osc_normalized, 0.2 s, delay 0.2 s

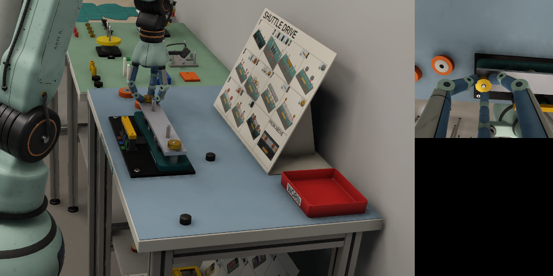R 281 261 68, -1 0 -100, -44 -90 0, 22, tips 0 -20 146, 17 8 146, -15 10 146. Base. Camera -57 -1230 639, 29 87 -40, 96 -29 8

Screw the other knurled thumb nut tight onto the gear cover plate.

[0.001, -0.003, 0.000, 0.001, 0.000, 0.456, 0.63, -0.003, -0.072, 0.026, 0.087, 0.042, 0.039, -0.077, 0.061, 0.042, 0.000, 0.000, 0.000]
